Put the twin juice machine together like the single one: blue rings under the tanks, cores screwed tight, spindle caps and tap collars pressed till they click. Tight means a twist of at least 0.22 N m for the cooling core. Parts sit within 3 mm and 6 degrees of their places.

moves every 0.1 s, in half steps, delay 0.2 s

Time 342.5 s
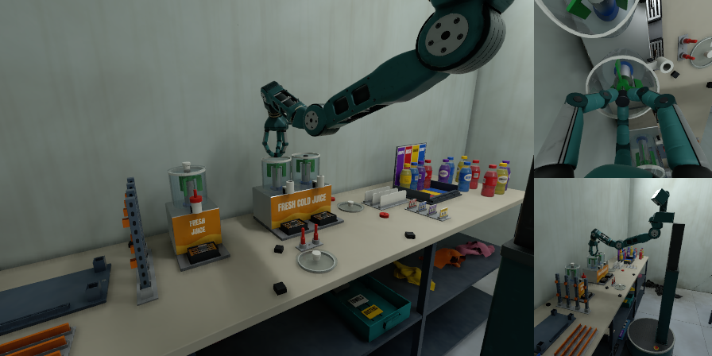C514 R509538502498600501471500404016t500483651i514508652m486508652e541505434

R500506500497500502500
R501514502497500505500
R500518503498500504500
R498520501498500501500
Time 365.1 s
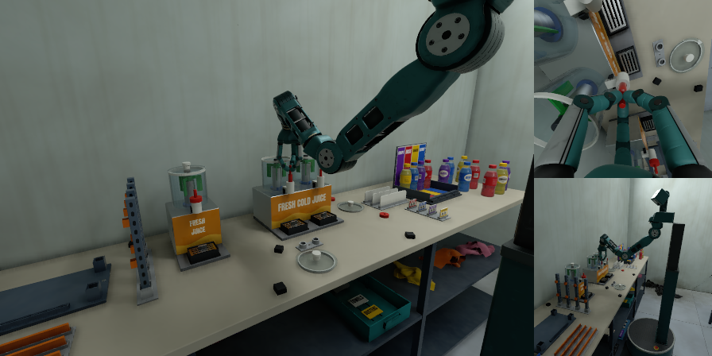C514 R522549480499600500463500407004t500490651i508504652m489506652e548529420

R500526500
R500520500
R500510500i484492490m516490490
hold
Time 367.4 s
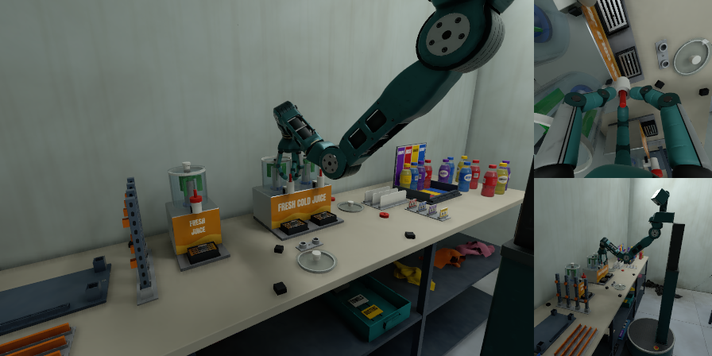C514 R522557479499600500463500407024t500479653i518510652m483510652e550532417

R581468528511512489500t500487500i512507500m488507500
R596482534511516491500
R598486540509518493500
R597490543506518495500
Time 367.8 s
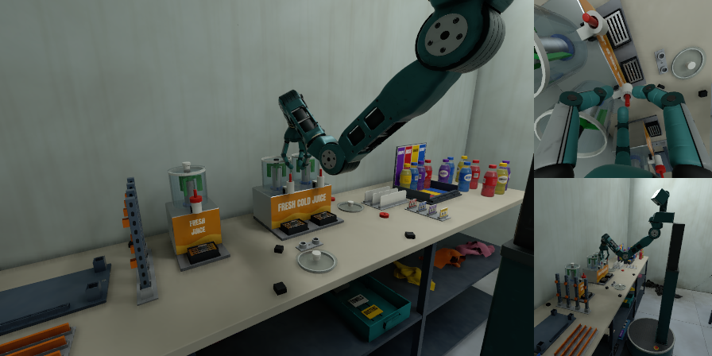C514 R532546483503600505457506410038t500472653i523513652m477513652e552530421

R596490544504518499500
R597492546504516502500
R597498543502514503500
R598508540501514502500
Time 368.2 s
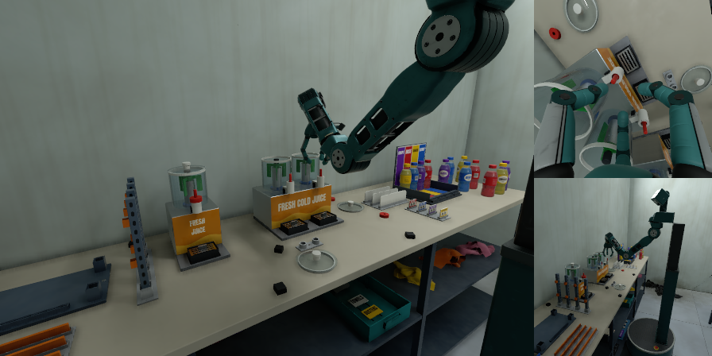C514 R553544492507599510446512417052t500466653i530517652m470517652e561531426

R597518536500512503500
R595532530500510503500
R590546523498508501500
R583562518496508501500
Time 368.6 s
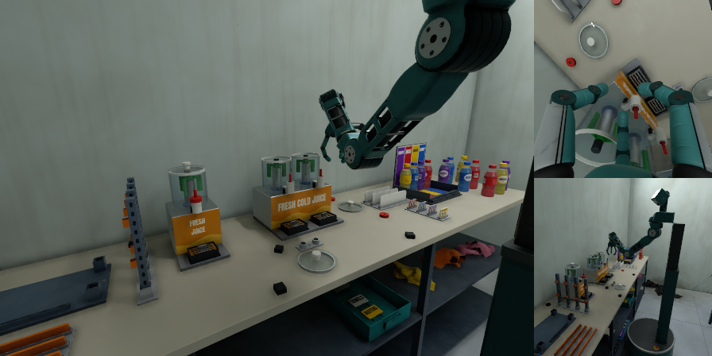C514 R575545501505599510437511423052t500466653i530517652m470517652e572530431

R578570512496506501500
R575576507496506501500
R569580504496504501500
R568580502497502502500
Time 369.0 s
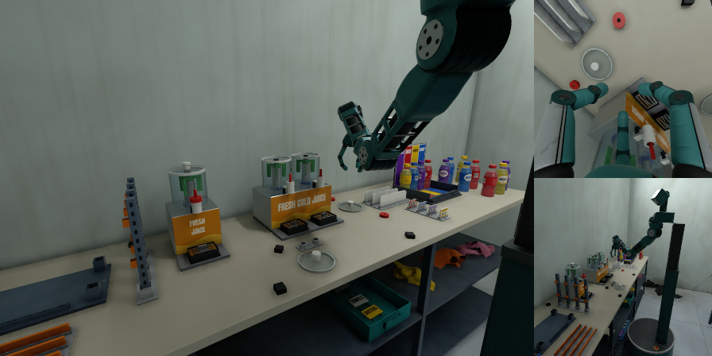C514 R594558505504600506433508427052t500466653i530517652m470517652e583532430

R567582501497502502500
R567582498498502501500
R567582498498502501500
R566582496
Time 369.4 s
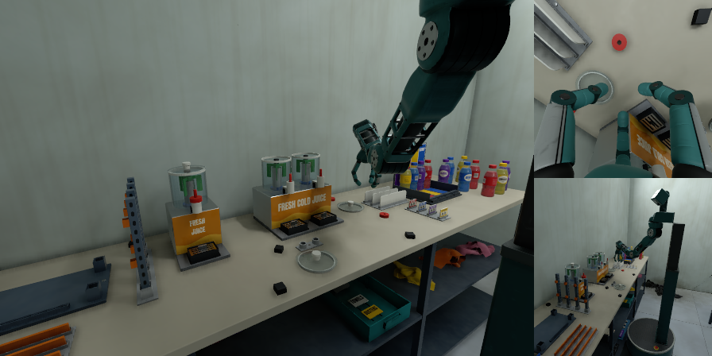C514 R609576506503600502431503428052t500466653i530517652m470517652e590534428

R560580496500500503500
R546574494500500503500
R529560495498500501500
R513536497
